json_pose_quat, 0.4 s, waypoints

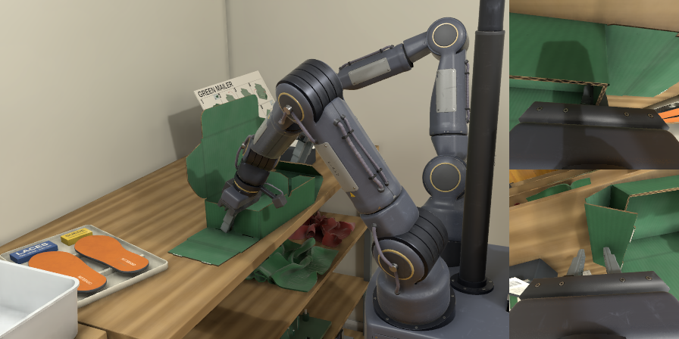R 471 -245 96, 38 10 -92, 10 98 15, 35. L 521 78 18, 48 -5 -88, 10 100 0, 2. Base. Camera -160 1219 578, 44 -84 -30, -89 -45 -4
{"right": {"position": [0.471, -0.245, 0.096], "rotation": [0.191, 0.064, 0.977, 0.063], "gripper": 0.035}, "left": {"position": [0.521, 0.078, 0.018], "rotation": [0.247, 0.047, 0.968, -0.012], "gripper": 0.002}, "base": [0.000, 0.000, 0.000]}

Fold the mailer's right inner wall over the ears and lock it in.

{"right": {"position": [0.472, -0.201, 0.103], "rotation": [0.302, 0.049, 0.952, -0.018], "gripper": 0.062}, "left": {"position": [0.521, 0.077, 0.009], "rotation": [0.247, 0.047, 0.968, -0.010], "gripper": 0.000}}
